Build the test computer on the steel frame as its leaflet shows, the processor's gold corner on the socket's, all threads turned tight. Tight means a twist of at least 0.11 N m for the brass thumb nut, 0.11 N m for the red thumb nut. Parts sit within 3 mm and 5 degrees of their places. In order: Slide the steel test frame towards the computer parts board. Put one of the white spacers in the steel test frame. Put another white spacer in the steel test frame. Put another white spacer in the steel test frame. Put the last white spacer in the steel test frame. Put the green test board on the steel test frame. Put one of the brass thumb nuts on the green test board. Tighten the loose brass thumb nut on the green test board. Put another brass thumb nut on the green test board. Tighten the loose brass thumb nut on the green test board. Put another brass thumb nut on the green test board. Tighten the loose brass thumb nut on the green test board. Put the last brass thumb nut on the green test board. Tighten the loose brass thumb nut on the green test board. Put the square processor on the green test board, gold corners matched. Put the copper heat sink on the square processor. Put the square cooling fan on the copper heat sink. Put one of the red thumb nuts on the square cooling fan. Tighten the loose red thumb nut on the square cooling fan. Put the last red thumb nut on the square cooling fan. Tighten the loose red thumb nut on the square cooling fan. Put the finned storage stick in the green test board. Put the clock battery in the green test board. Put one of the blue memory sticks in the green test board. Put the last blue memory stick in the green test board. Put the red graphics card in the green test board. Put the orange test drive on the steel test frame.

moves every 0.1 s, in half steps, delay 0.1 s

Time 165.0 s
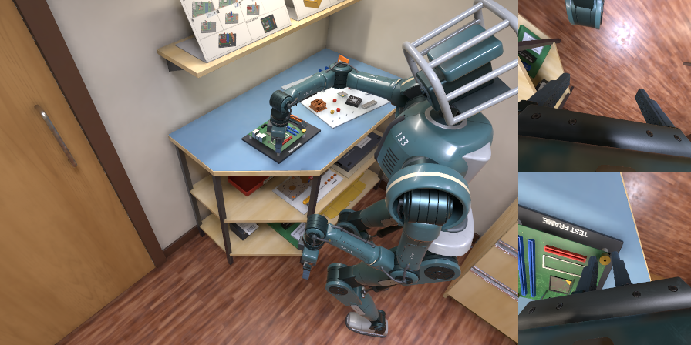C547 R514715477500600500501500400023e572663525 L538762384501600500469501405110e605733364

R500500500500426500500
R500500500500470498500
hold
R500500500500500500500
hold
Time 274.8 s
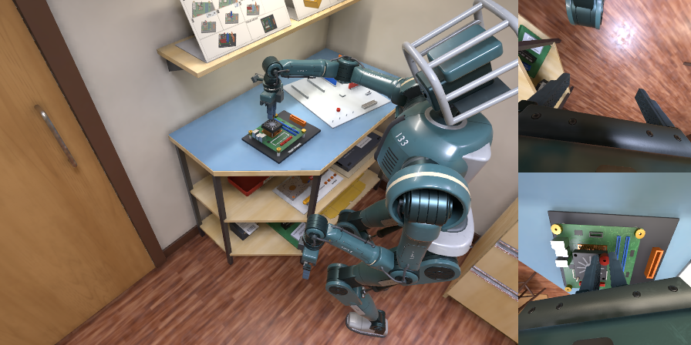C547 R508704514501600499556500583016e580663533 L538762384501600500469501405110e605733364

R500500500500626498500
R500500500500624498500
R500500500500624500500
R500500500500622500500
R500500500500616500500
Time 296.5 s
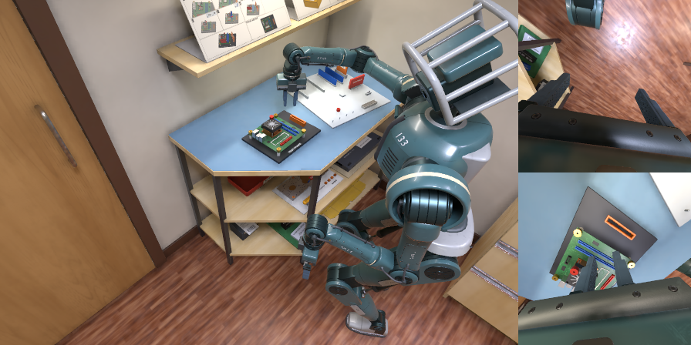C547 R532697526500600500598500520027e603659547 L538762384501600500469501405110e605733364

R615534552500408500500
R615534554500410500500
R615534554500410498500
R611534552500410498500
R611534552500408498500
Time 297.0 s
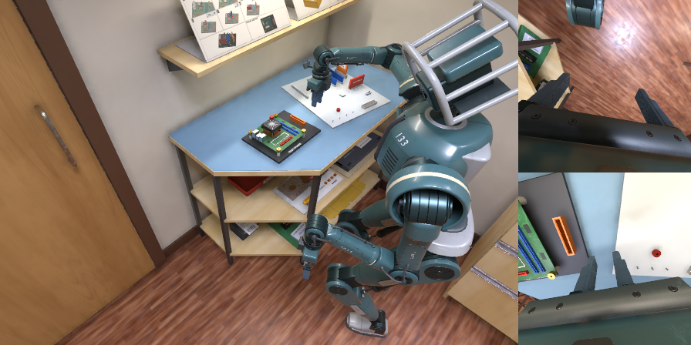C547 R559705538501600500560500580027e629659552 L538762384501600500469501405110e605733364

R605534549500414500500
R592536542500424500500
R571536534500440498500
R548536524500462498500
R530530515500482500500
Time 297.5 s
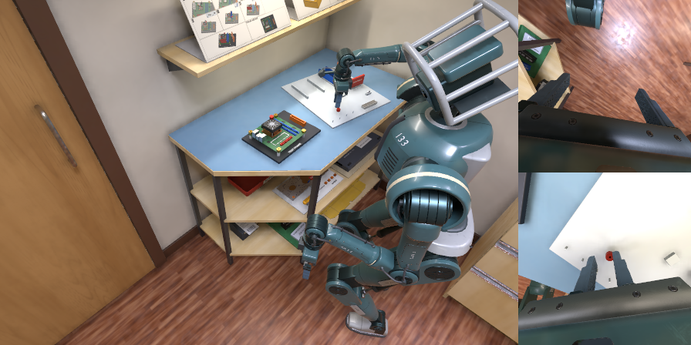C547 R583716549501600500496500600027e658653546 L538762384501600500469501405110e605733364

hold
R502504502
hold
R500500500
R500504500
R500516498
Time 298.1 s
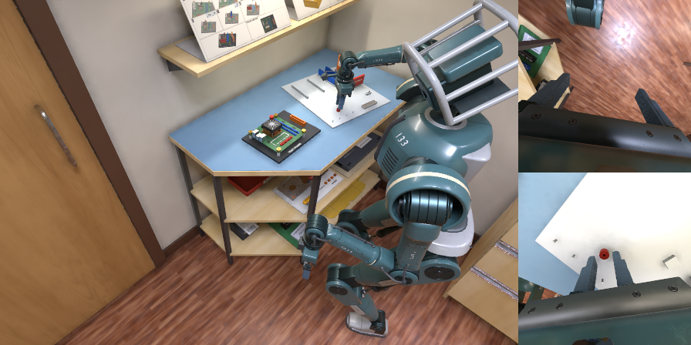C547 R585718550501600500494500600027e660653546 L538762384501600500469501405110e605733364

R498524498
R498522500
R498514500
R500508500
R500502500
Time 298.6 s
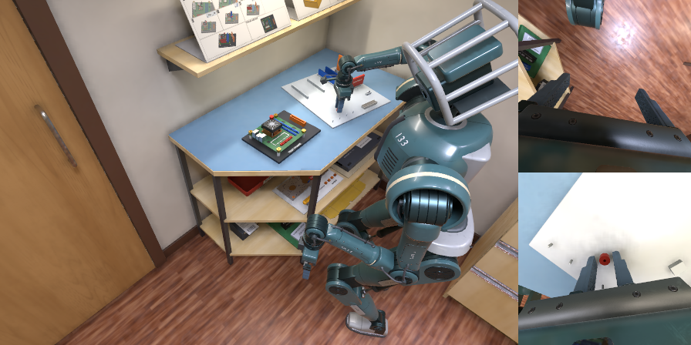C547 R585722550501600500494500600027e659653546 L538762384501600500469501405110e605733364

hold
R500498500500500500481
hold
R500500500
hold
hold
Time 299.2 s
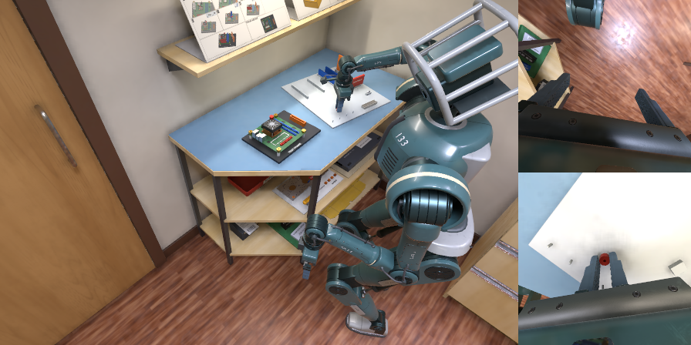C547 R585722550501600500494500600016e659653546 L538762384501600500469501405110e605733364

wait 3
R498482498
R496462496500498500500
R483448487500488500500
R470448479500474500500
R453454468500450500500
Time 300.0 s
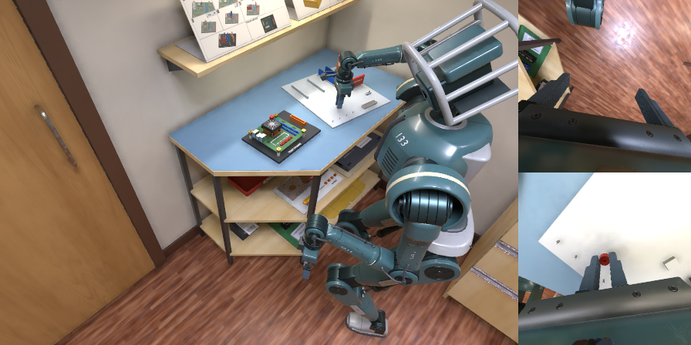C547 R582714548501600500488500599016e657654547 L538762384501600500469501405110e605733364

R442464461500430500500
R434474454500418498500
R431482452500416500500e421518517
R429486452500414500500e419512513
R431488452500414500500e418508507
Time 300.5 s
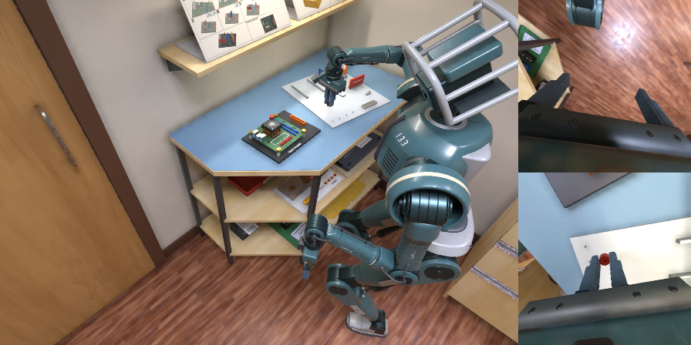C547 R567707537501600500430501572016e638658551 L538762384501600500469500405110e605733364

R429490452500414500500
R431490452498416500500
R429488450498414500500
R431488450500414500500
R429490452500414502500
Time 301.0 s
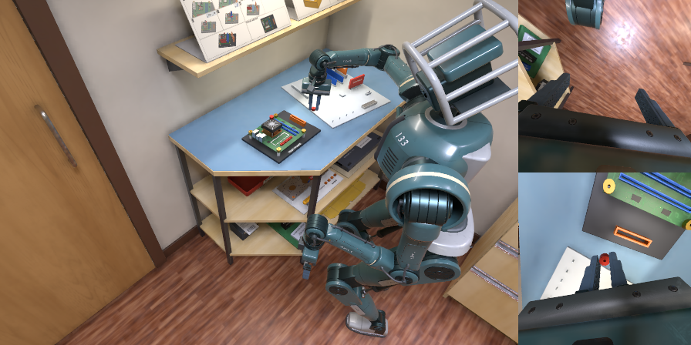C547 R550704526501600500401501510016e620660551 L538762384501600500469500405110e605733364

R429490452500414502500
R431488452500414500500
R431488450500414500500
R429488452500414500500e423488465
R429490452500414502500
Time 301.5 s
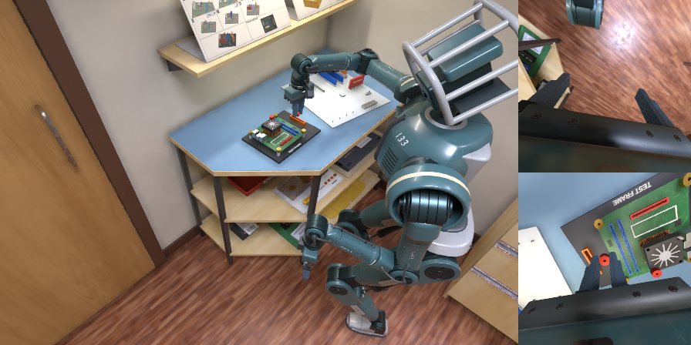C547 R531701512501600500427501432016e595660543 L538762384501600500469500405110e605733364

R431490452500414502500
R436492454500418500500
R440492459500426500500
R449494464500438502500
R459500472500456502500
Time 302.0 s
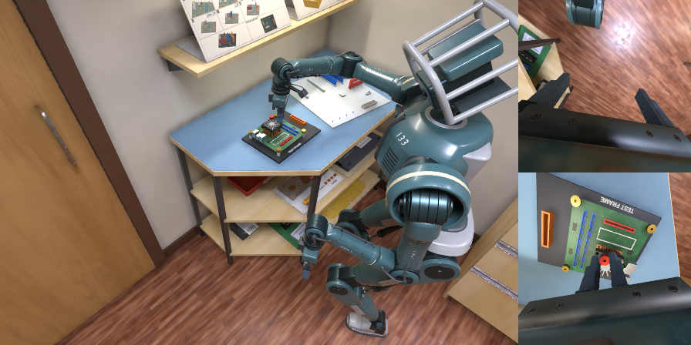C547 R514698500501600500489500401016e579658532 L538762384501600500469500405110e605732364

R468506479500474500500
R483506487500488500500
R494502497
hold
hold
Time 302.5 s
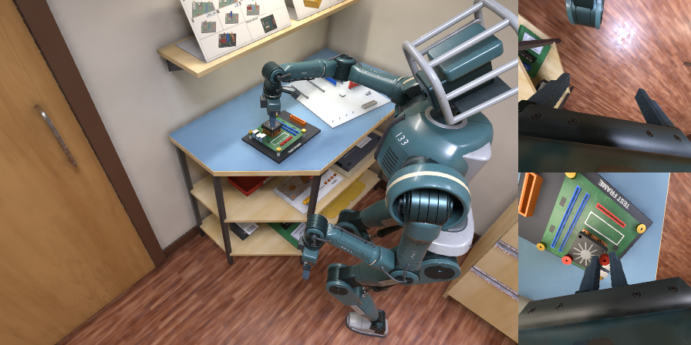C547 R508699497501600500507500400016e575658528 L538762384501600500469500405110e605732364

R502504500
R502508500
R502512500
R500516500
R500518500
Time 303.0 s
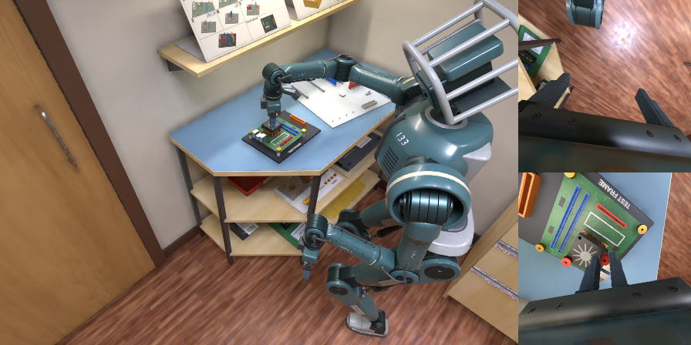C547 R508701497501600500507500400016e575659529 L538762384501600500469501405110e605732364

R500516500498504500500
R500512500498524500500
R500508502500548500500
R498500502500582500500
R498500502500610500500
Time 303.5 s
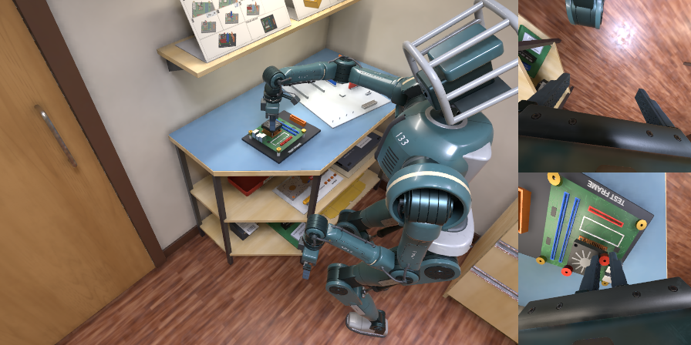C547 R509704496501600500483500401016e576660529 L538762384501600500469501405110e605732364

R498500502502622500500
R498500502502624500500
R498500502500626500500
R498500502500626498500
R498500502502624498500
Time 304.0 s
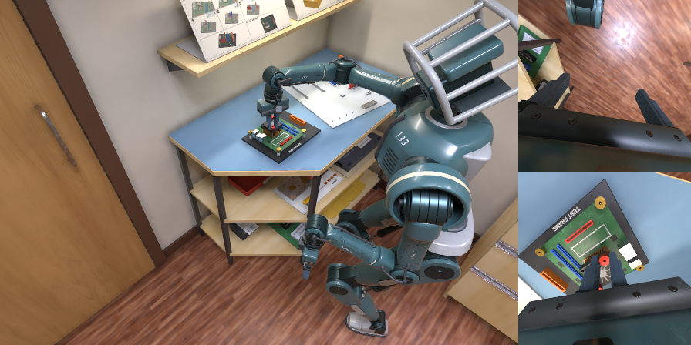C547 R509704496500600499405500469016e575661529 L538762384501600500469501405110e605732364

R500500502502626498500
R500500502502626500500
R500500502500626500500
R500500502500626500500
R500500502502626498500
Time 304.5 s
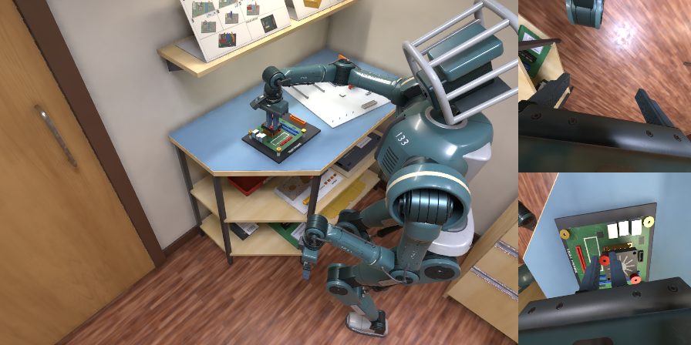C547 R508704496500600499438501579016e575663528 L538762384501600500469501405110e605732364

R500500502500624498500
R500500502500624500500
R500500502500626500500
R500500502500626500500e500496502
R500500502500626498500e502488504
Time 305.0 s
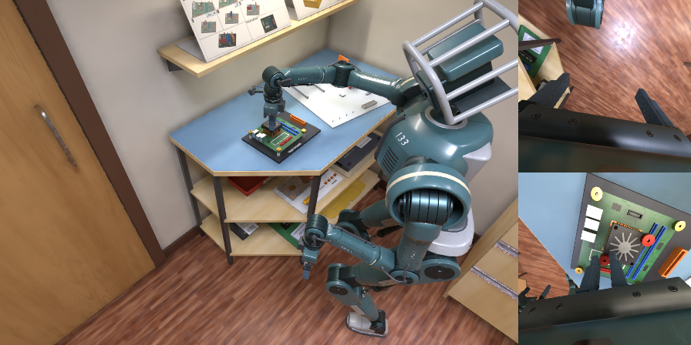C547 R508704497500600499544500590016e575664528 L538762384501600500469501405110e605733364

R500500500500624498500
R500500500502624498500
R500500500502624500500
R500500500502624500500
R500500500500622500500
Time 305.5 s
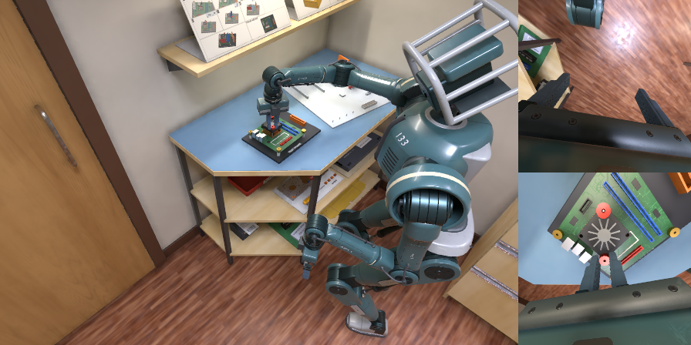C547 R508704497501600500600499501016e575664528 L538762384501600500469501405110e605733364

R500500500500612500500
R500500500500594498500
R500500500500558500500
hold
R498500500500504500500
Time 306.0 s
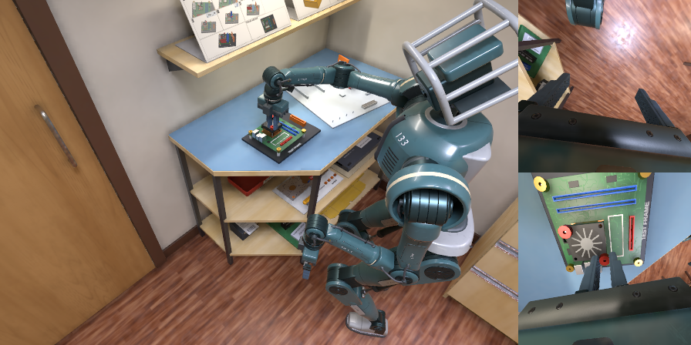C547 R509704497501600500579499439016e575665528 L538762384501600500469501405110e605733364

hold
hold
R500500500500476500510
R500500500500448500507
R500500500500414500500
R500500500500392500500
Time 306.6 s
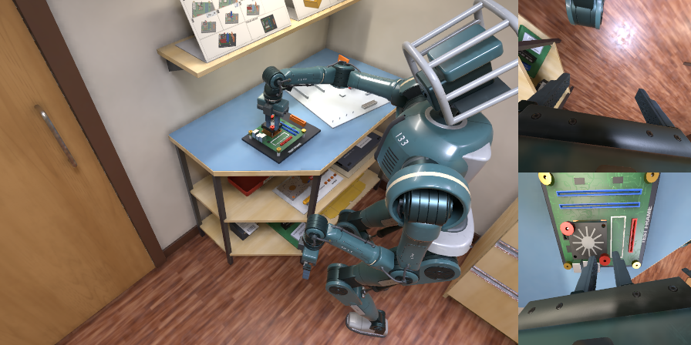C547 R508704497501600500591499459023e575665528 L538762384501600500469501405110e605733364

R500502500500380500500
R500500500498378500500
R500500500498376500500
R500500500500378500500
R500500500500378500500
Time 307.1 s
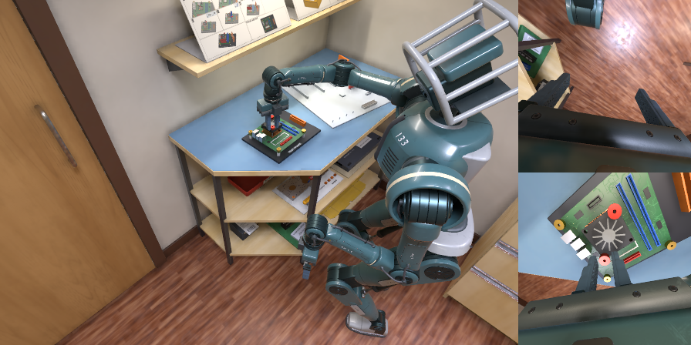C547 R509704497501600499580499561023e575663528 L538762384501600500469501405110e605733364

R500500500500376502500
R500500500500376502500
R500500500500376500500
R498498500500378500500
R500500500498378500500
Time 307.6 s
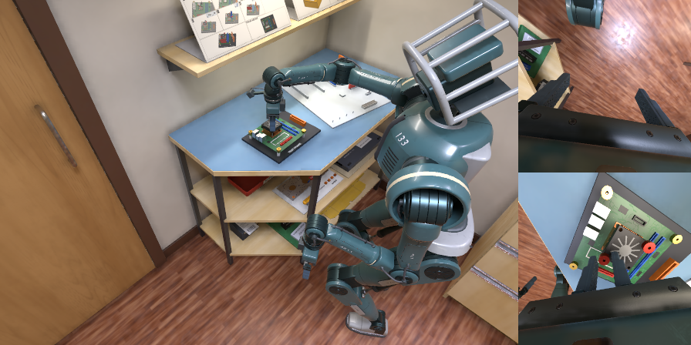C547 R509704497501600500493500600023e575662529 L538762384501600500469501405110e605733364

R500500500498378500500
R500500500500376500500
R500500500500378500500
R500500500500376500500
R500500500500376500500
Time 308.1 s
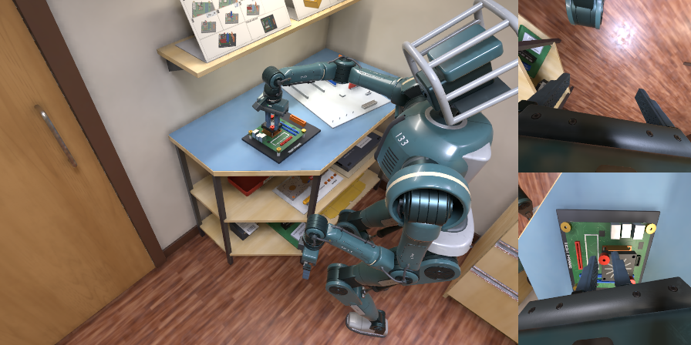C547 R508704497501600500408501540023e575660529 L538762384501600500469501405110e605733364

R500500500500378500500
R500500500498378500500
R500500500498376500500
R500500500500378500500
R500500500500378502500
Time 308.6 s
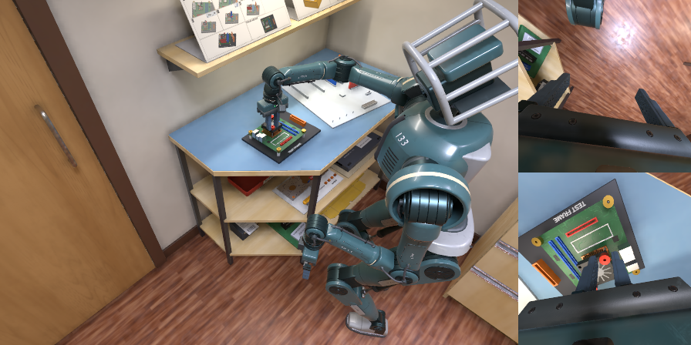C547 R508704497501600500430500428023e575659529 L538762384501600500469501405110e605733364

R500500500500378500500
R500500500500384500500
R500500500500426500500
R500500500500470500500
hold
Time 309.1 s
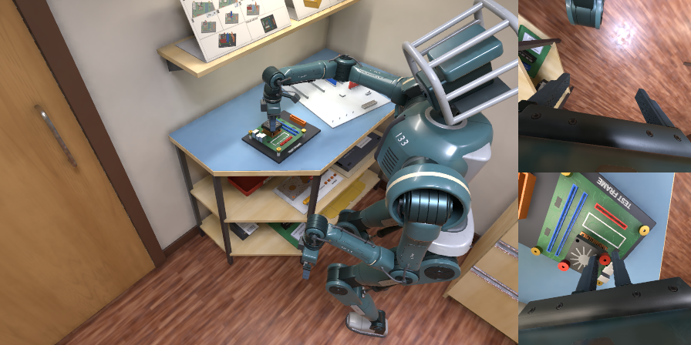C547 R508704497501600500509500400023e576659529 L538762384501600500469501405110e605733364

hold
R500500500500524500485
R500500500500552500500
R500500500500584500500
R500500502500608500500
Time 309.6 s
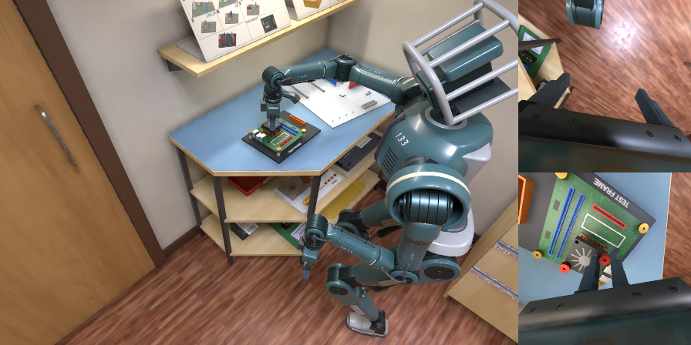C547 R508704497501600500487500401017e575659529 L538762384501600500469501405110e605733364

R500500502500622500500
R500500500500624500500
R500500500500624500500
R500500500500624498500
R500500502500624498500
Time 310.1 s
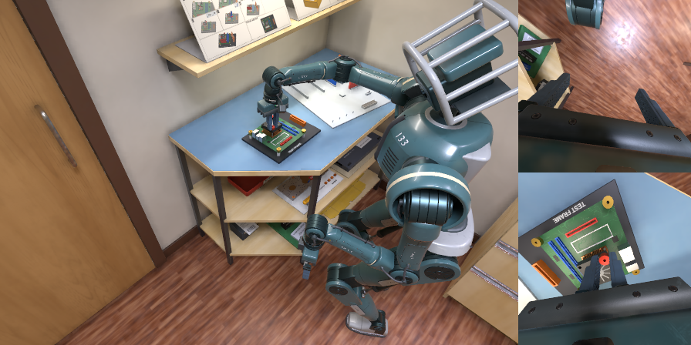C547 R508704497500600500411500455016e576660529 L538762384501600500469501405110e605733364

R500500502500626498500
R500500502502626500500
R500500502502626498500
R500500500502624498500
R500500500500624500500
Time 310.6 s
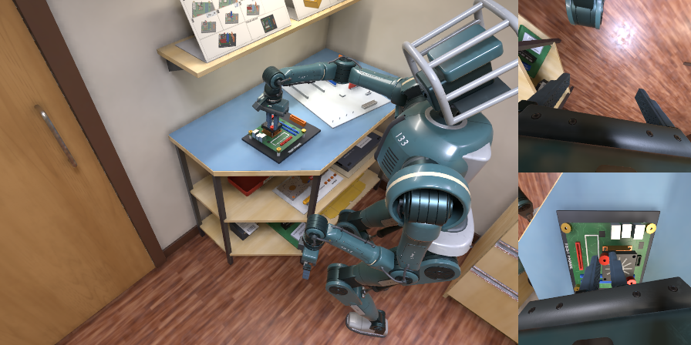C547 R508704497501600500427501569016e575661529 L538762384501600500469501405110e605733364

R500500502500624500500
R500500502500626500500
R500500502500626498500
R500500502500624498500
R500500502500626500500
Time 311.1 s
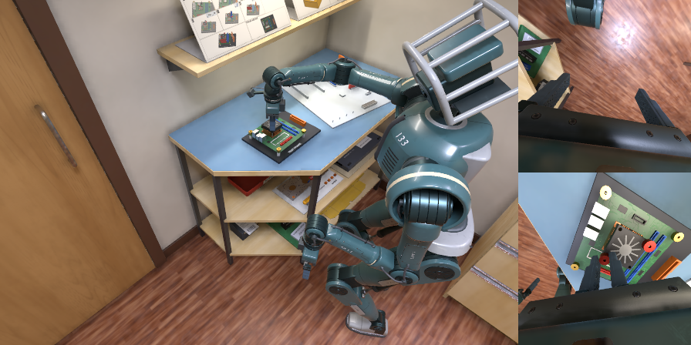C547 R508704496501600500518500598016e575662529 L538762384501600500469501405110e605733364

R500500502502626500500
R500500502502624498500
R500500502500624498500
R500500502502626498500
R500500502502624500500
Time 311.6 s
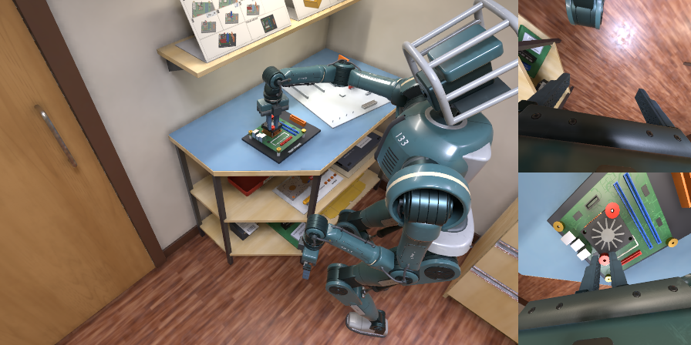C547 R508704496501600499599500516016e575664528 L538762384501600500469501405110e605733364

R500500502502616500500
R500500502500604500500
R500500502500566500500
hold
hold
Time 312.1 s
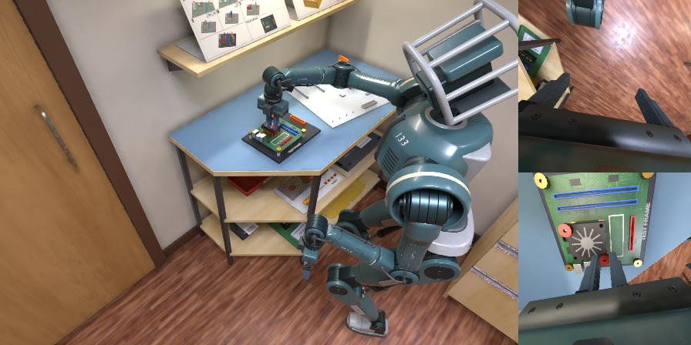C547 R508704496500600500579499439016e575665528 L538762384501600500469501405110e605733364

hold
R500500502500476500510
R500500502500448500507
R500500502500414500500
R500500502500390500500
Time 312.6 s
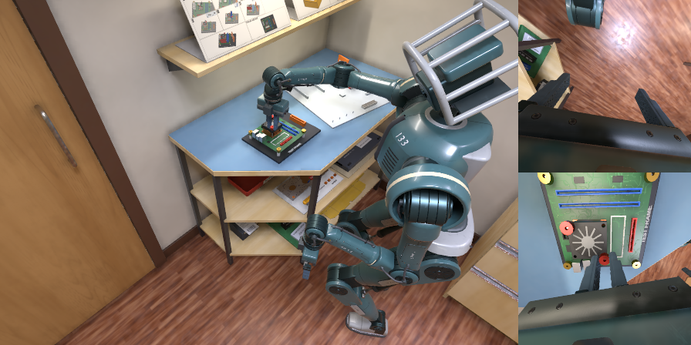C547 R508704496500600500591499459016e575665528 L538762384501600500469501405110e605733364

R500500502500378500500
R500500502500376500500
R500500500500376500500
R500500498500376500500
R500500498500376500500
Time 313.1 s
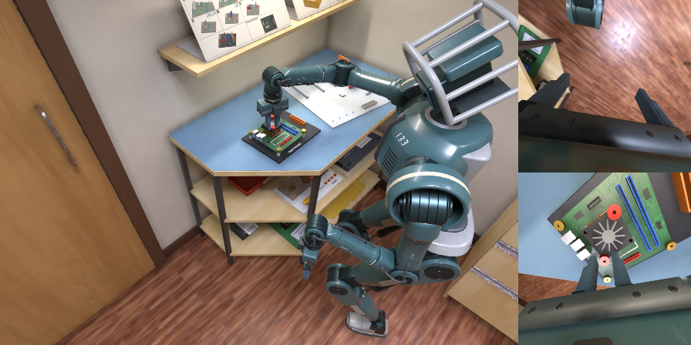C547 R508704497501600500580499561023e575663528 L538762384501600500469501405110e605733364

R500500500498376500500
R500500500498378502500
R500500500500378502500
R500500498500378500500
R500500500500378500500
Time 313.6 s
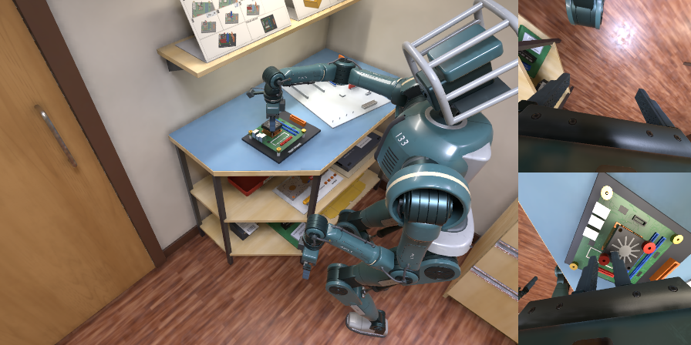C547 R509704497501600500482500598023e575661529 L538762384501600500469501405110e605733364

R500500500500376500500
R500500500500378500500
R500500500500376500500
R500500500498378500500
R500500500498378500500
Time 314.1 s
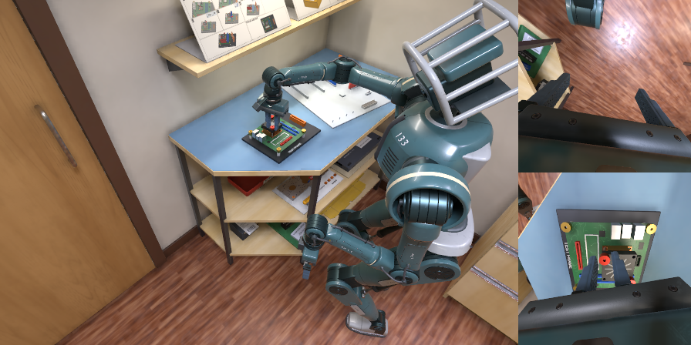C547 R509704497501600500404501529023e575660529 L538762384501600500469501405110e605733364

R498500500500378500500
R500500500500376500500
R500500500500376500500
R500500500498378500500
R500500500500378500500
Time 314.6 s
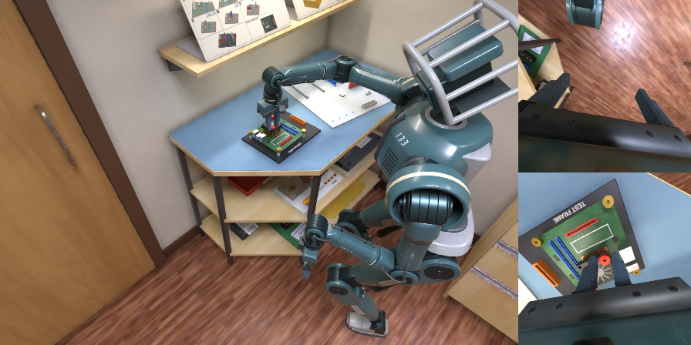C547 R508704497501600500430501428023e575659529 L538762384501600500469501405110e605733364

R500500500500376500500
R500500500500384500500
R500500500500426500500
R500500500500470500500
hold
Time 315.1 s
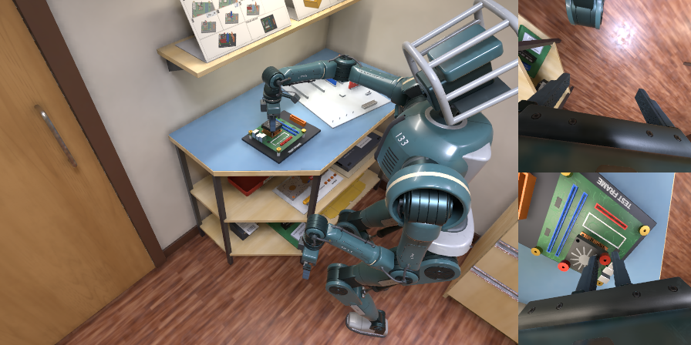C547 R508704497501600500510500401023e575659529 L538762384501600500469501405110e605733364

hold
R500500500500524500485
R500500500500552500500
R500500500500584500500
R500500502500610500500
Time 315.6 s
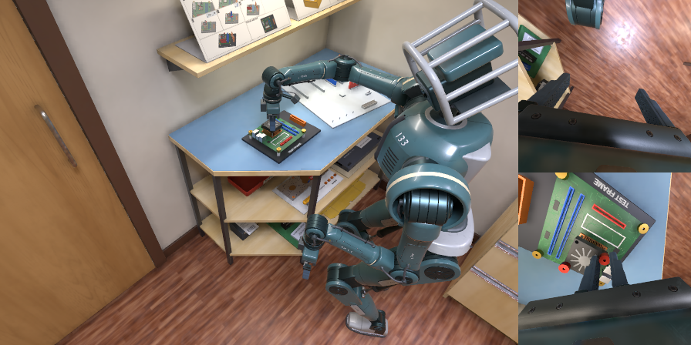C547 R508704497501600500494500400017e575659529 L538762384501600500469501405110e605733364

R500500502500622500500
R500500500500624500500
R500500500500626500500
R500500500500626500500
R500500500500624498500
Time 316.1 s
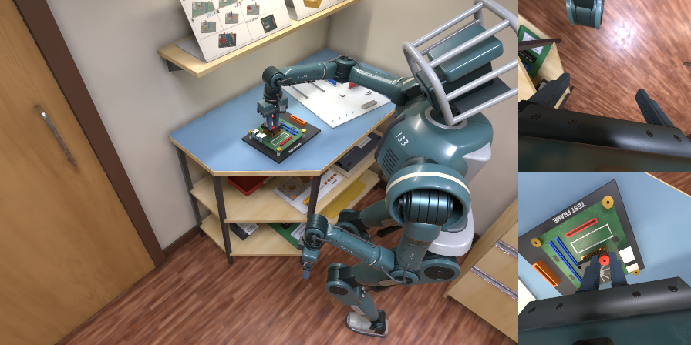C547 R508704497500600499406500465016e576660529 L538762384501600500469501405110e605733364

R500500500500624498500
R500500500502624498500
R500500500502626498500
R500500500500626500500
R500500500500624500500
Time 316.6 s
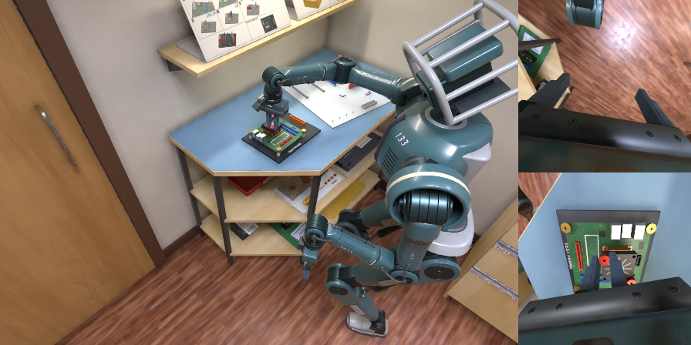C547 R508704497501600500420501560016e575661529 L538762384501600500469501405110e605733364

R500500500500624500500
R500500502500626500500
R500500502500626500500
R500500502500624498500
R500500502500624498500
